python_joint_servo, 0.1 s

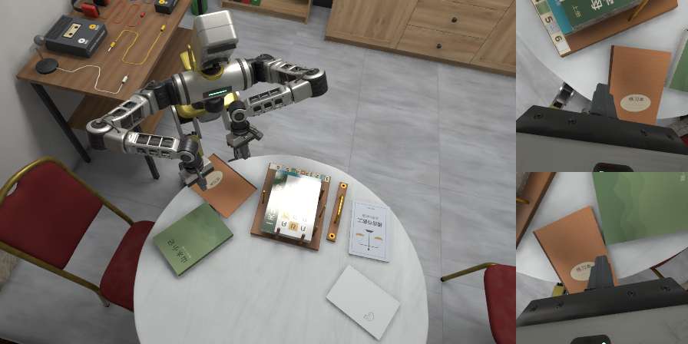R joints 116 49 -105 113 -78 78 44, 425 -167 110, 15 10 -98, 32 -94 -5, 0. L joints 118 19 -100 121 -83 81 118, 349 26 111, 28 3 -96, 31 -95 6, 0. Torso joints 231. Base. Camera 1066 -255 1269, -47 22 -86, 37 93 4
right.servo_j([2.017, 0.856, -1.832, 1.980, -1.360, 1.369, 0.765])
right.gripper.move(0.000)
left.servo_j([2.064, 0.338, -1.741, 2.110, -1.445, 1.416, 2.066])
left.gripper.move(0.000)
torso.move(0.231)
base.move(0.000, 0.000, 0.000)

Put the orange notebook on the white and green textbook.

right.servo_j([1.947, 0.955, -1.868, 2.039, -1.440, 1.321, 0.625])
left.servo_j([2.020, 0.200, -1.778, 2.131, -1.477, 1.389, 2.331])
